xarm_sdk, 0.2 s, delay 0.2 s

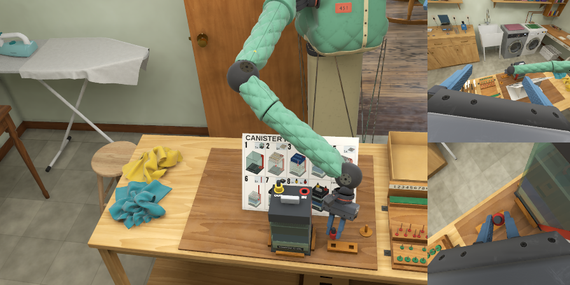R 983 -260 89, 39 -29 -87, -60 -80 0, 24. L 666 135 705, 75 -51 -43, -61 -78 -14, 110. Base. Camera 1973 -523 1394, -76 -6 -64, 3 99 -14
right.set_servo_cartesian([982.8, -260.0, 89.2, 180.0, -29.3, -36.6])
right.set_gripper_position(187)
left.set_servo_cartesian([665.5, 134.7, 704.7, -161.5, -63.3, -54.9])
left.set_gripper_position(850)
base.move(0.0, 0.0, 0.0)

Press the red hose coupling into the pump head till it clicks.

right.set_servo_cartesian([967.1, -270.9, 199.8, 180.0, -29.3, -36.7])
right.set_gripper_position(0)
left.set_servo_cartesian([665.2, 134.6, 704.8, -161.5, -63.2, -54.9])
